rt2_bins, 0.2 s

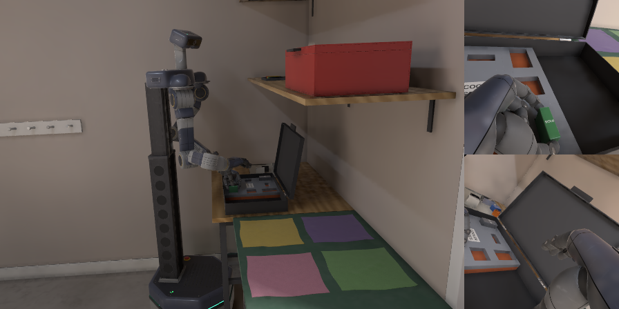R 354 -302 202, 29 44 -85, 47 70 53, 96, tips 15 -12 123, 21 106 124, 4 106 125, -13 107 122, -28 104 102. L 297 -90 63, 13 -73 -67, -98 -18 0, 27, tips 15 -17 124, 15 -75 125, 7 -45 63, -10 -42 56, -22 -42 51. Base. Camera 544 -1938 721, -13 96 -25, 99 12 -4

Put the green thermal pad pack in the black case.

0 128 128 128 128 128 128 0 128 128 128 128 128 128 128 128 128 128 128 128 128 128 128 128 128 125 128 128 128 223 128 128 128 128 128 128 128 128 128 128 128 128 128 128 128 128 128 128
